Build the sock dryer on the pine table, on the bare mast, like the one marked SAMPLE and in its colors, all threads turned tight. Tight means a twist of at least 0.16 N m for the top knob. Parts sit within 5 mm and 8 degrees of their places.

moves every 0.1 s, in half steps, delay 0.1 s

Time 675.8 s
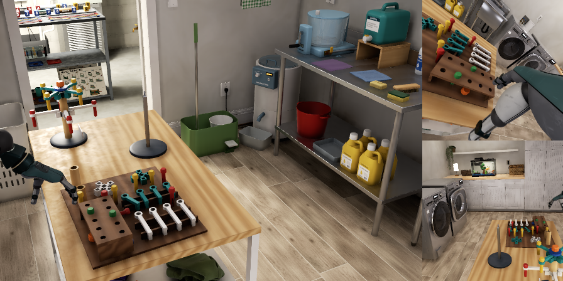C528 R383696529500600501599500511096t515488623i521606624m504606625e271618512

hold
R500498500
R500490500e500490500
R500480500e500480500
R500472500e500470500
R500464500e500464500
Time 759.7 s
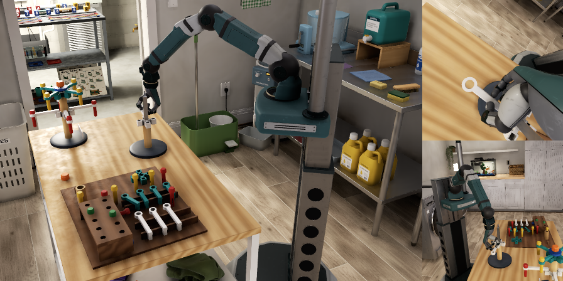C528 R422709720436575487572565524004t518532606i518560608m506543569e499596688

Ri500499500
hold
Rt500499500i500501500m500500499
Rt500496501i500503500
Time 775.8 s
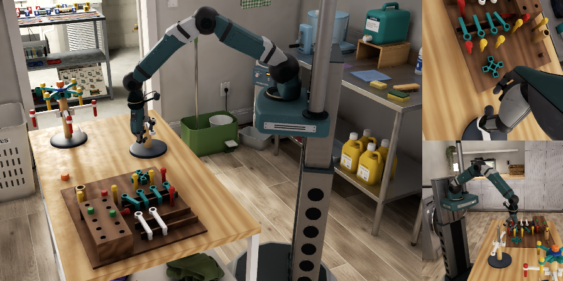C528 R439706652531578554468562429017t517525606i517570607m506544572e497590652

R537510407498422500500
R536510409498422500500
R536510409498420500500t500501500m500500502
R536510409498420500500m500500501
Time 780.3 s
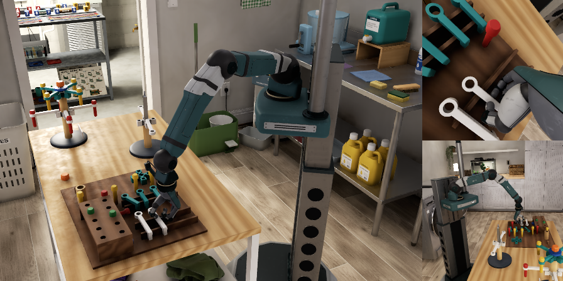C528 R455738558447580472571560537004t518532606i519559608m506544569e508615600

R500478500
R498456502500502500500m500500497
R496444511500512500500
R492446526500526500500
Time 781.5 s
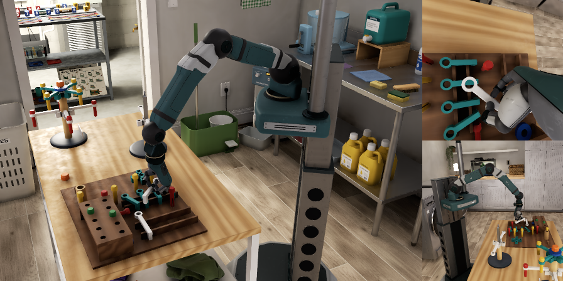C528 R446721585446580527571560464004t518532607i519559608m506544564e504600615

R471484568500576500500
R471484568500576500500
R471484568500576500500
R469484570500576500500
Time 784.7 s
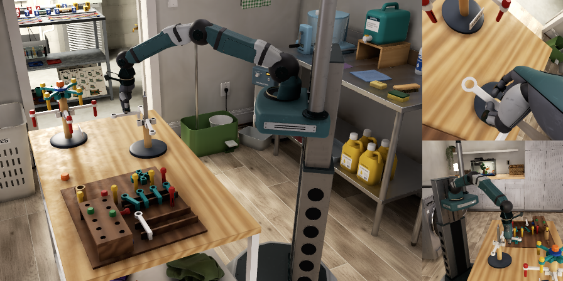C528 R410701693515580442478560577004t518532607i519559608m506544564e491608680

R500502500
R500510500500500498500
R500518500
R500522500500500498500
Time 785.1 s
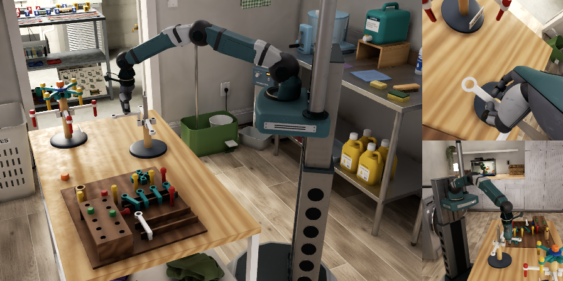C528 R410703693516580442478560577004t518532607i519559608m506544564e490610680

R500520500
hold
hold
hold
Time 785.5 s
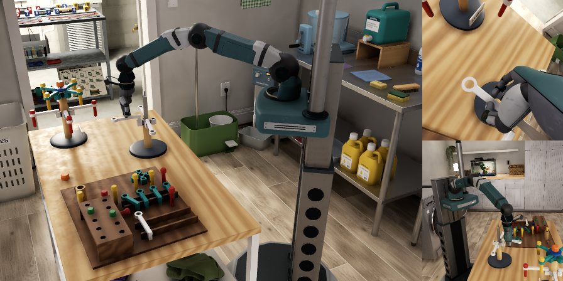C528 R410706693516580442479560577004t518532607i519559608m506544564e490612680

R502508502t499500499
R502516502i500497498m500500501
R500518502m500500502
R500516502m500500503
Rt500500499i500498499m500500503
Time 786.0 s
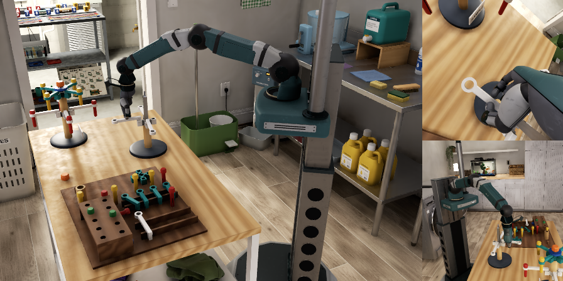C528 R410709694516580442479560577005t517531606i518559608m506544566e489614680

R500504500m500500503
Ri500499499
Rm500500502
hold
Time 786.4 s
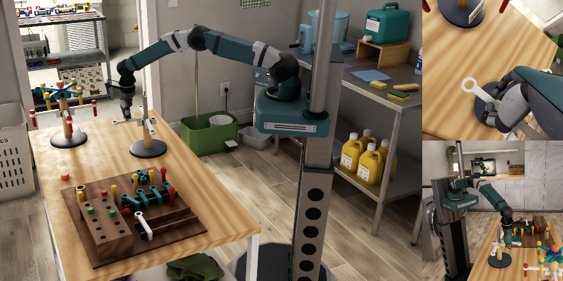C528 R410710694516580442479560577005t517531606i518559608m507544569e489614680

Ri500499500m500500499
Rt500499500i500501500m500500499
Rt500496501i500503500
Rt499494501i499505500
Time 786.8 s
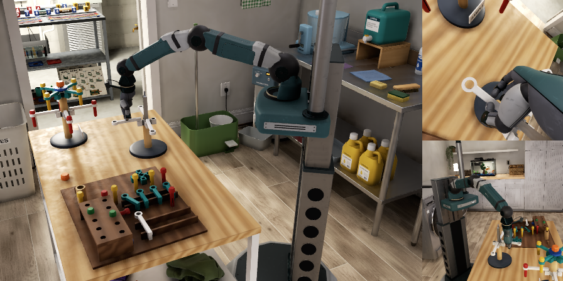C528 R410710694516580442479560577006t517530606i518560608m507544569e489614680

Rt499493501i498510500m500500502
Rt500496500i499509500m500500504
Rm500500504
Ri500502500m500500503
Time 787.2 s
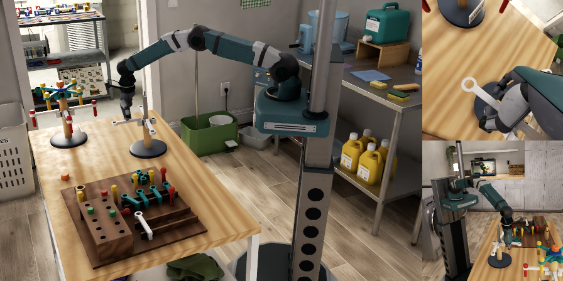C528 R410709694516580442479560577018t517523607i517570608m507543572e489614680

hold
hold
hold
R496478515500502500500t500501500i500499500
R494456525m500500499
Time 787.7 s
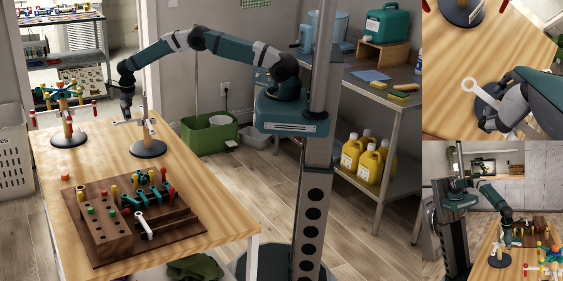C528 R410708695516580442479560577018t517523607i517570608m507543574e489614681

R496442513500492500500m499500500
R504446485500476500500t500501500m500500499
R509466454500454500500i500499500m500500499
R513490433500438500500
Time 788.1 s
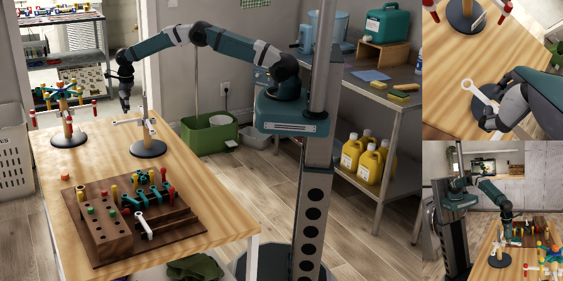C528 R410698693525580445466560572017t517525607i517570608m506543573e491608679

R516506424500430500500m500500501
R519512420500426500500i500499500m500500501
R521514416500422500500m500500501
R521516416500422500500m500500499
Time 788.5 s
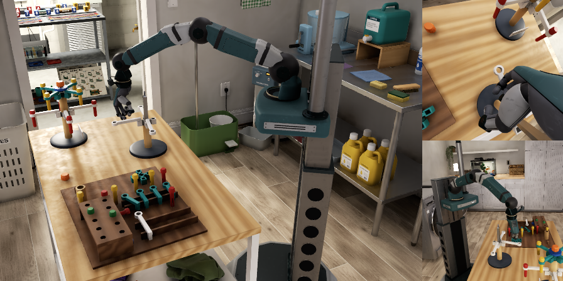C528 R415700677549580466434560545016t517525607i517568608m506543573e490604671

R521516416500422498500m500500501
R521516416500422500500t500501500i500499500m500501500
R523516415500420500500m500500499
R525514417500420500500m500500501
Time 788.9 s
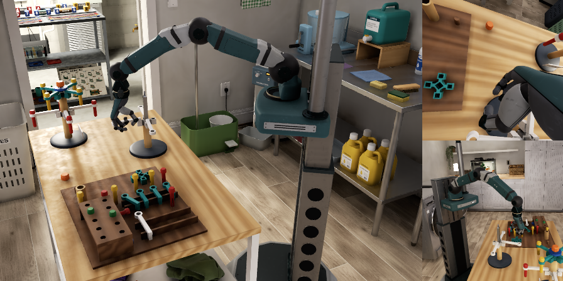C528 R420703660560580499420560502015t517526607i517568608m506544573e490602661

R527514417500422500500
R525514419500422500500
R527514419500422500500
R528516421500422500500
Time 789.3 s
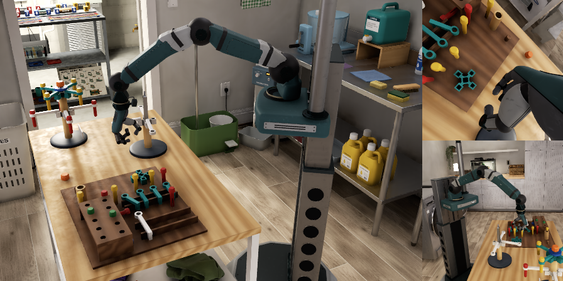C528 R425706644551580532432560458015t517526607i517567608m506543574e491601650

R529516420500422500500
R529516420500422500500
R530514422500422500500
R530514424500422500500
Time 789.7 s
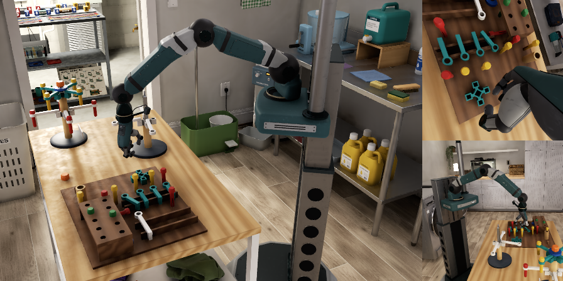C528 R430710628526580554465560428015t517526607i517567608m506543574e493599639

R530514424500422500500
R530516424500422500500
R532516424500422500500
R530516426500420500500
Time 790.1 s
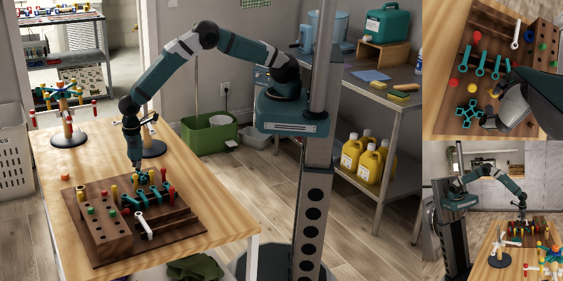C528 R435713612492580560510560421015t517526607i517567608m506543574e497599629

R530514426500420500500
R531516428500422500500
R531516428500422500500
R531516428500422500500
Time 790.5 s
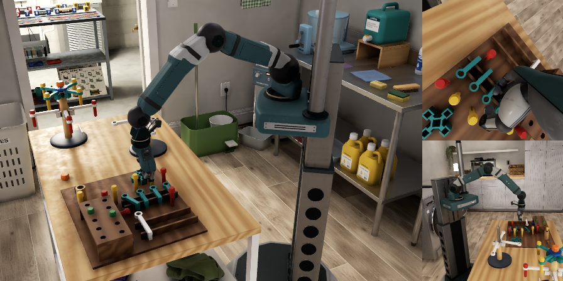C528 R440716596461580546552560439015t517526607i517567608m506543574e501599620

R528514426500422500500
R528516426500422500500
R529516428500420500500
R527516429500420500500
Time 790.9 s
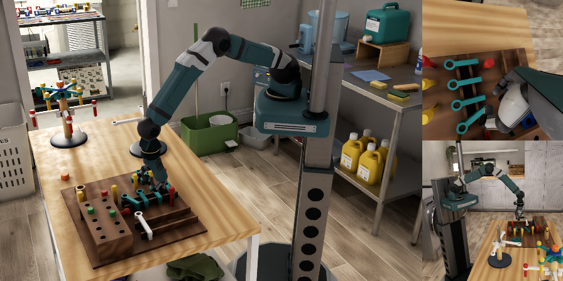C528 R445720580442580517576560477015t517526607i517567608m506543574e505600612

R525518427500422500500
R520522426500426500500
R512532427500430500500
R502540429500434500500
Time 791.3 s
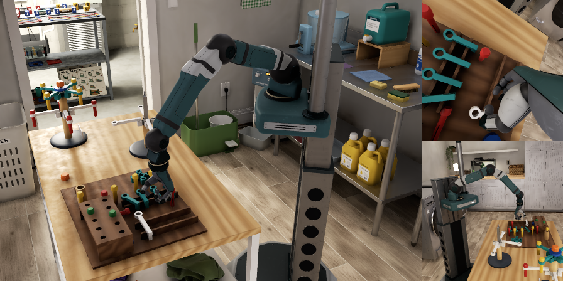C528 R449725563442580485577560520015t517526607i517567608m506543574e508606605

R493544442500452500500
R485540460500474500500
R489526480498490500500
R495510495498496502500
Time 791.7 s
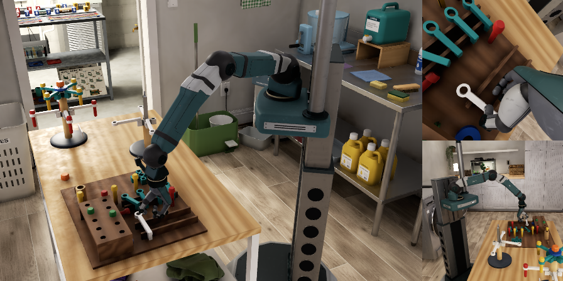C528 R448733553447580472571560538015t517526607i517567608m506543574e507618601

hold
R500498502500500500500
hold
hold
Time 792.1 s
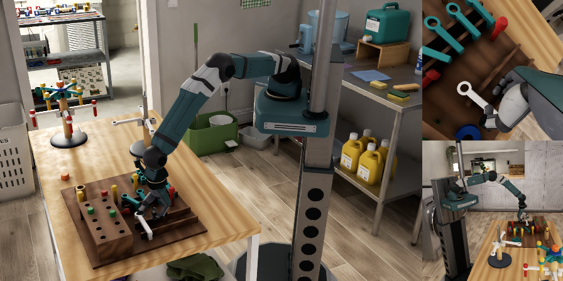C528 R448733553447580471570560538015t517526607i517567608m506543574e507618601

R491512497
R483522495
R481528493500502500500
R485522492
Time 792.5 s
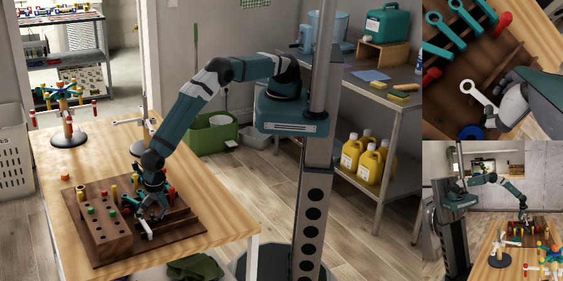C528 R445736552447580472571560538015t517526607i517567608m506543574e506623601

R491512495
hold
hold
Rt500505500i500495500
hold
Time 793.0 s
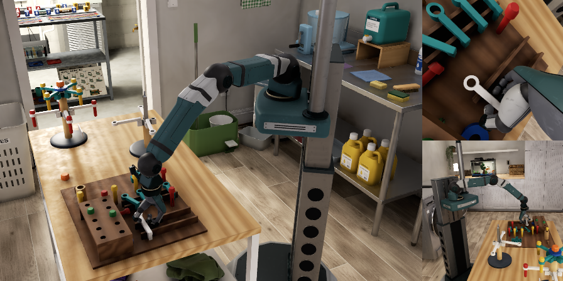C528 R444738552447580472571560537014t517526607i517567608m506543574e505626600

Ri500495500
Rt500502500i500495500
Ri500495500
Rt501502500i501495500
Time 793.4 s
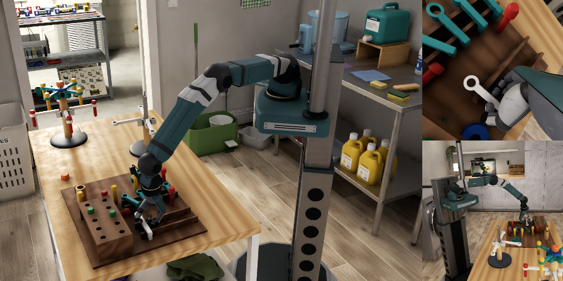C528 R444738552447580472571560537006t517531607i518561608m506543574e505626600

Rt500499499i500499499
Rt500502498i500498498m500500498
Ri500498498m500500497
Rt500504499i500497499m500500497
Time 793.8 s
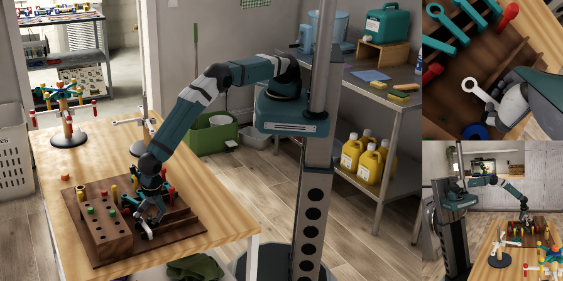C528 R444738552447580472571560537005t517531606i518559608m506544573e505626600

Ri501496499m500500497
Rm500500497
Ri501496498m500500497
R500498500m500500497
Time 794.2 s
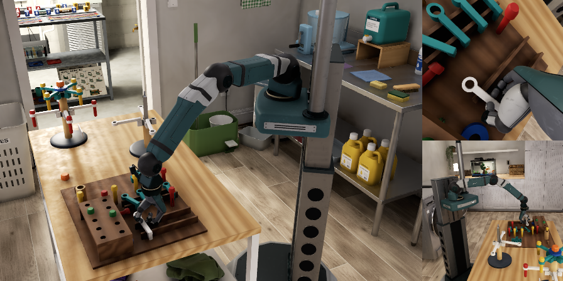C528 R444738552447580472571560537004t518532607i518559608m506544569e505626600

R500478500
R500452500t500502498m500500497
R500430500
R501424506500502500500
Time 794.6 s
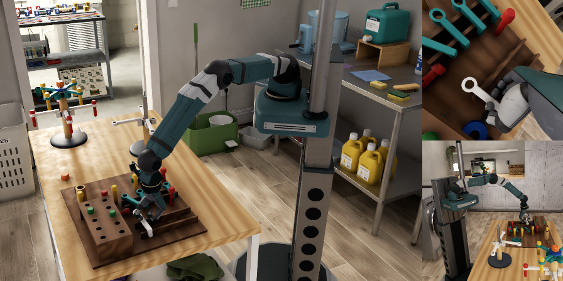C528 R444731552447580472571560537004t518532607i518559608m506544566e506619601

R506434538500508500500
R514448573500518500500
R520460600500524500500
R522468610500528500500
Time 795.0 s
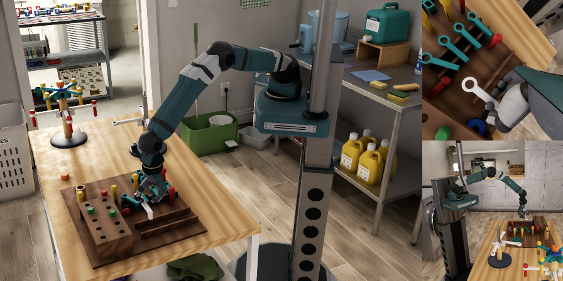C528 R445719562444579476573561531004t518532607i518559608m506544565e508602608

R523474616502530498500
R524476620502532498500
R524476624502534498500
R525476626500538500500
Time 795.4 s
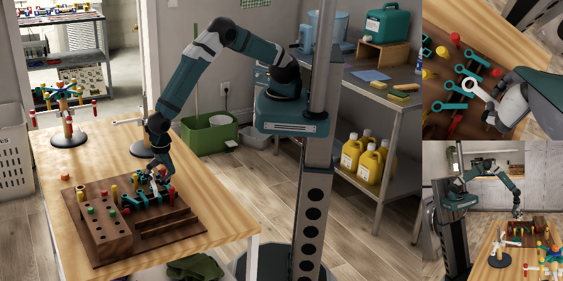C528 R450713587441580489578561515004t518532607i518559608m506544565e510587620

R520478624500540500500
R516478623502540498500
R512478624502542498500
R510476626500544498500
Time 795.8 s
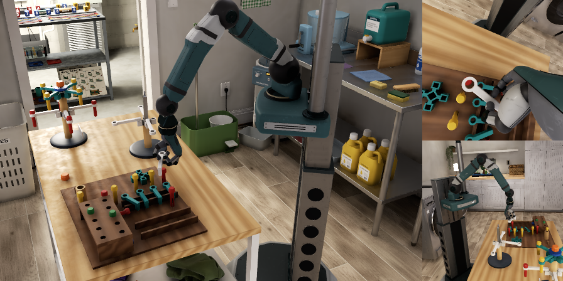C528 R455708613440580506579560492004t518532607i518559608m506544565e511578633

R507476627500546500500
R500476626500546500500
R496476624500548498500
R492476623500548498500
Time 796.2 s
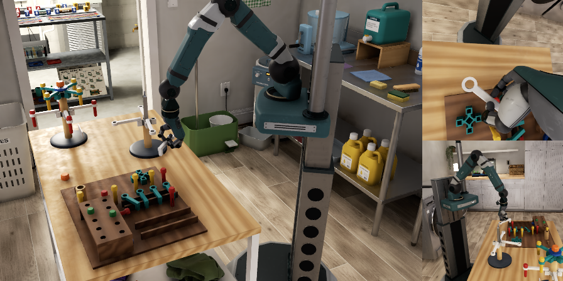C528 R456703641445580525572560467004t518532607i518559608m506544565e513572647

R488478626500548500500
R484476626500548500500
R482476625500550500500
R480478625500548500500
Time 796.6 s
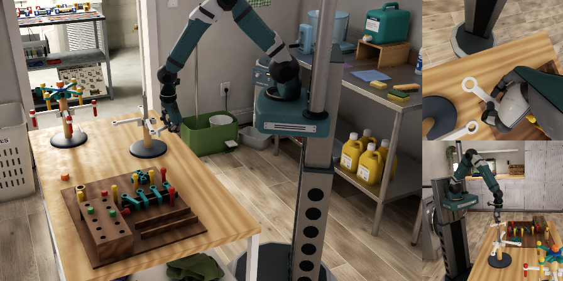C528 R454698668457580542557560444004t518532607i518559608m506544565e514571660

R480482623500546500500
R479486619500544500500
R480498615500542500500
R483510606500538500500
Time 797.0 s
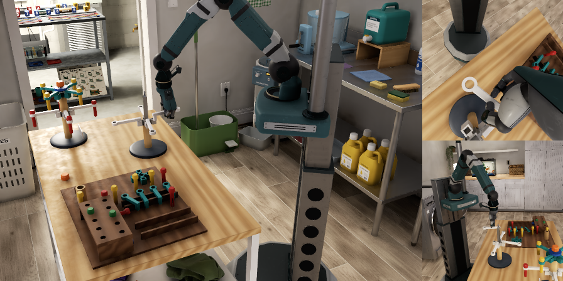C528 R451695694474580554535560428004t518532607i518559608m506544565e512574672

R488526577500526500500
R491536546500516502500
R497528519
hold
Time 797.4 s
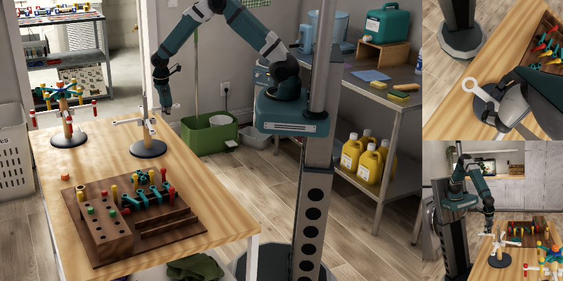C528 R449701708484580558522560423004t518532607i518559608m506544565e508580678

hold
hold
R498508498500500502500
R496518499
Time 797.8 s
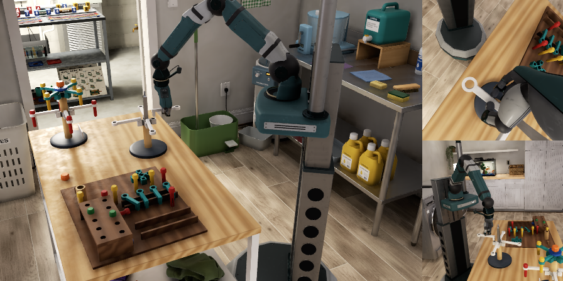C528 R449701708483580558522560423004t518532607i518559608m506544565e507580678

R496522499500500502500
R498518498
R500510500
hold
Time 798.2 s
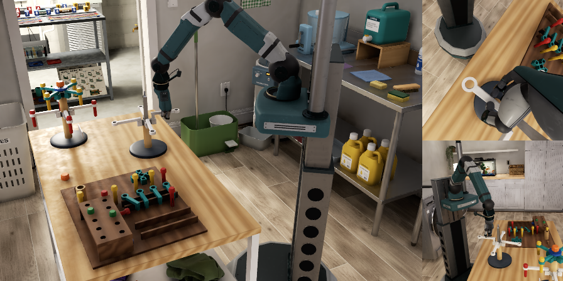C528 R448705708482579558521561423004t518532607i518559608m506544565e506582679

R500500500
hold
R500502500t500501499m500501500
R500508500
R500514498t500500499i500497498m500500501
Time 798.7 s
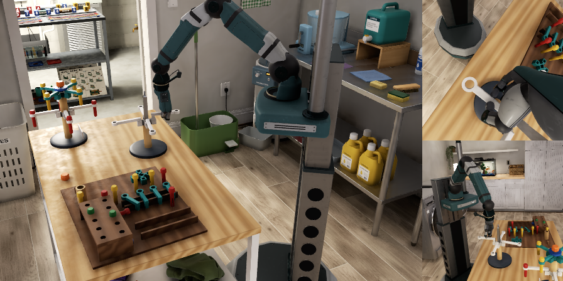C528 R448706708482579558521561424005t518532607i519559608m506544565e505583679

R500516498m500500502
R500516498i500498499m500500503
Rm500500503
R500504500m500500503
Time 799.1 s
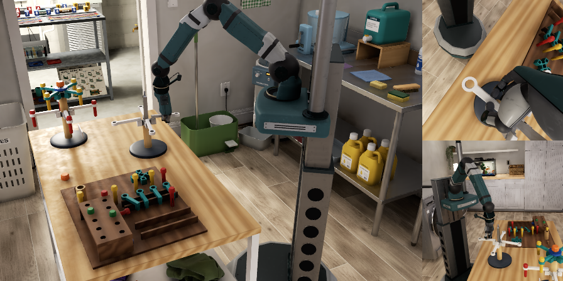C528 R448709708482579558521561424005t518531606i518559608m506544568e504584679

Rt499500500
Rm500500502
Rt500499500i500499500m500500501
Rt501500500m500500499
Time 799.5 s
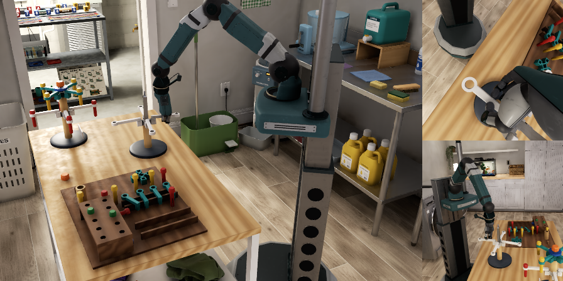C528 R448709708482579558521561424005t518531606i518559608m506544570e504584679

Rt500499500i500501500m500500499
Rt500497501i500504500
Rt499495500i499506500
Rt499494500i498510500m500500502
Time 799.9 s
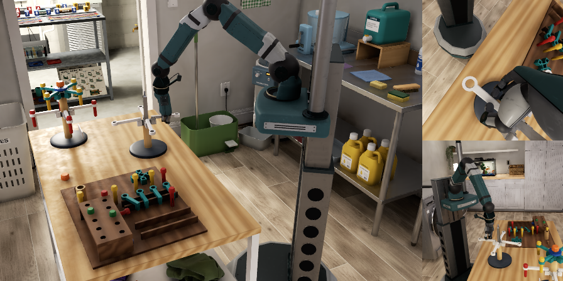C528 R448709708482579558521561424010t518528607i518562608m507544569e504584679

Ri499508500m500500504
hold
Rm500500503
hold
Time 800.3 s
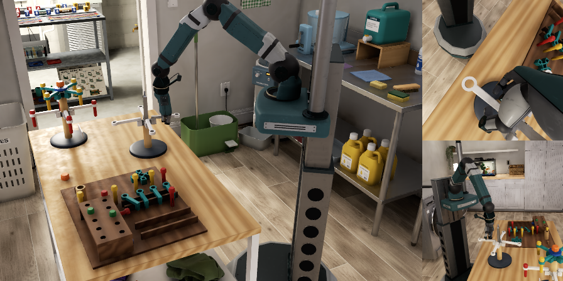C528 R448709708482579558521561424018t517524607i517570608m507544574e504584679

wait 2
R503488491500498500500
R505474481500496500500
R506468477500496500500
R507472479500496500500
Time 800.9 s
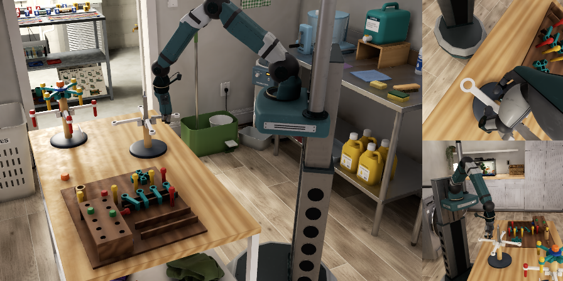C528 R449706705481579558523561424018t517524607i517570608m506544574e506581677

R504484489
R503494495
hold
hold
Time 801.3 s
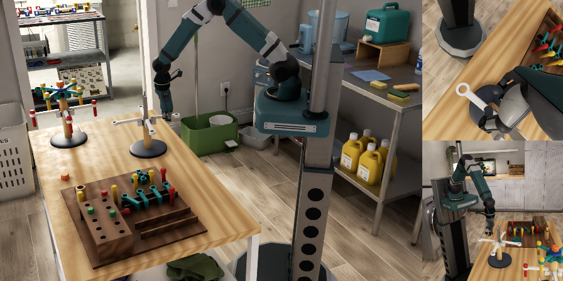C528 R450703703480579558524561424018t517524607i517570608m506544574e508579676

hold
Rt500497504i499504506
Rt501489513i498514514
Rt501477516i498527515
Rt499473512i500528508
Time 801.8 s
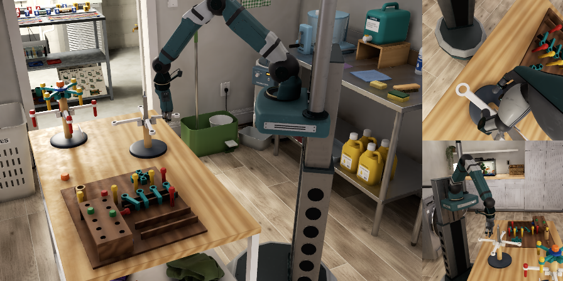C528 R450703703480579558524561424039t518512620i515587623m506544574e508579676

Rt500476503
Rt498487499i501507499
hold
hold
R505502481501516506500t499510501i499495502
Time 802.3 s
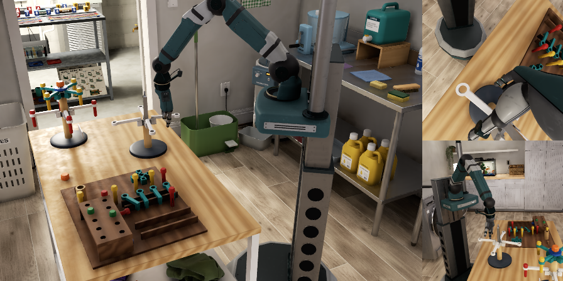C528 R450703703480579558524561424071t516488623i515606624m506544574e507579676

R514506459502534512500t500511501i500489501
R520508436501554518500t500514500i500489501
R525512419496566523500t500512500i500488500
R524512411492574526500t500513500i500488500
